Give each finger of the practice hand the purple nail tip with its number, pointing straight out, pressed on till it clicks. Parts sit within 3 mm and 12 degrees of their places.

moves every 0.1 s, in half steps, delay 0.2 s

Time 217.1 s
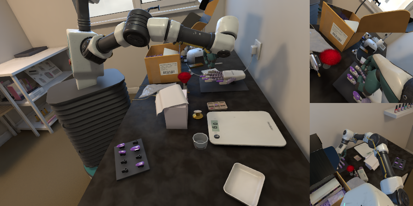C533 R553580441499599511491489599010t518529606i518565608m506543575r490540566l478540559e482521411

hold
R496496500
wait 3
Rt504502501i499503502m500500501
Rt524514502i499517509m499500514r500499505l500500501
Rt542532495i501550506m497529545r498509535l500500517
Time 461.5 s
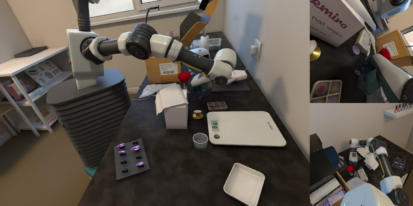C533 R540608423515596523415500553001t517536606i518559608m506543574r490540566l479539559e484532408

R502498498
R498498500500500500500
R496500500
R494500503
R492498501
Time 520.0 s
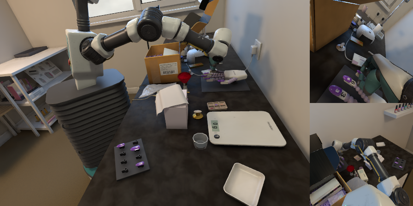C533 R565598468499600503513497599000t517536604i519557609m506544564r490542558l478541552e493522429

hold
R496502498t500501502i501494497
hold
R496502496
hold
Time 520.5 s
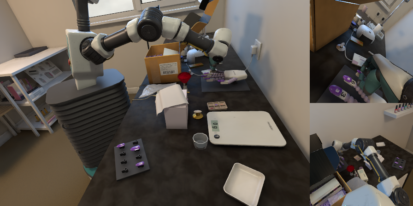C533 R565598467499600503513497599000t517537604i519557609m506544564r490542558l478541552e493522429

hold
hold
R496502498
R496500500
hold
R496498500
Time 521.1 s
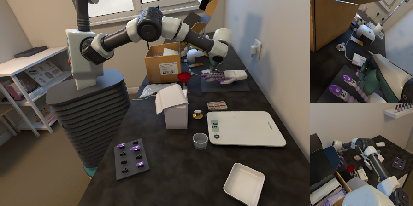C533 R565598467499600503513497599000t518537605i519558609m506544564r490542558l478541552e492522429

R496498502
hold
hold
hold
hold
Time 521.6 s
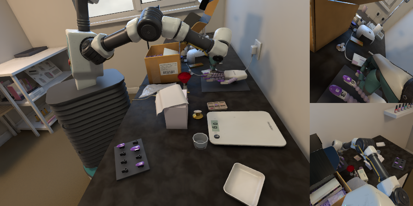C533 R565598467499600503513497599000t518536606i519557609m506544564r490542558l478541552e492522429

hold
Rt500504499i501492494
Rt500505499i501491494r500500499l500500499
Rt500505498i502491494m500501499
Rt500506498r500501498
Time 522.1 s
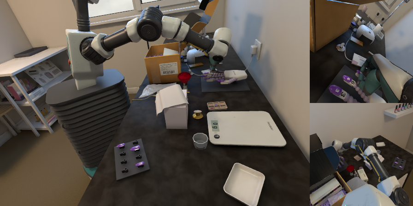C533 R565598467499600503513497599000t518535606i518556608m506544564r490542558l478541552e492522429

Ri502492495
hold
hold
hold
hold
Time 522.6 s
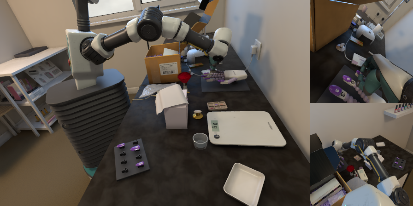C533 R565598467499600503513497599001t518534607i519556608m506545563r490543556l478541551e492522429

R496502502498500500500
hold
R494506503498500500500
R494508501498500500500
hold
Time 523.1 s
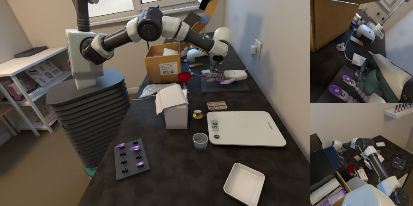C533 R565598467499600503513497599001t518534607i520556607m506545563r490543556l478541551e493522429

Rt501505498i500496499
Ri499500501m500499502r500499502l501500501
hold
hold
R498502502492500501500i500500502m500500502r500500501l500499501
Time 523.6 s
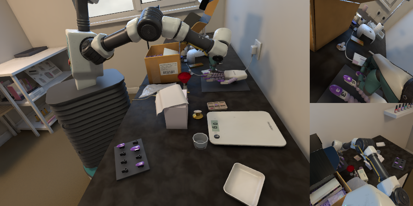C533 R565599467499600502513498599000t517534607i520553605m506545563r490543556l478541551e493522429

R498502504486500504500
R498502504482500504500
R496502504482500504500
R496500504482500504500
R497502506482500504500m500500499l501501500
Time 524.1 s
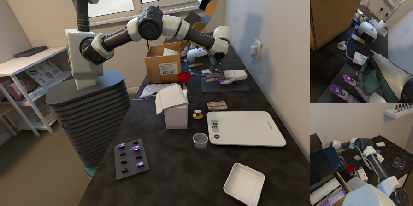C533 R565599467498600495513505599000t518534606i519554606m506544566r490542558l478540553e493522432

R497502506486500504500
R496502504488500503500
Rr500500499
hold
Rt500505498m500500499l500500499
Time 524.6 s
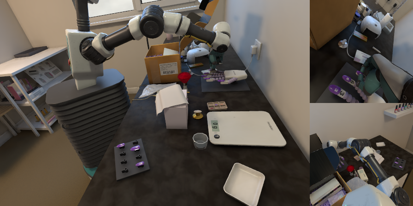C533 R565599467495598482512519597000t518534606i519554607m506544565r490542558l479541553e495521437

hold
hold
R496502504498500500500
R496502504494500501500
R496502504492500501500
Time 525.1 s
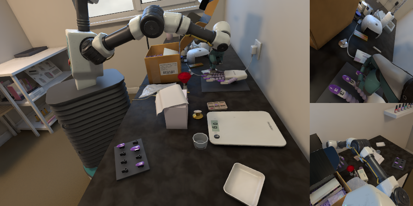C533 R565599467495598481512519597000t518534606i519554607m506544565r490542557l479541552e495521437

R497502506492498501500
R497502506494500501500
R497502506494500503500
hold
R496502504496500500500t501505498
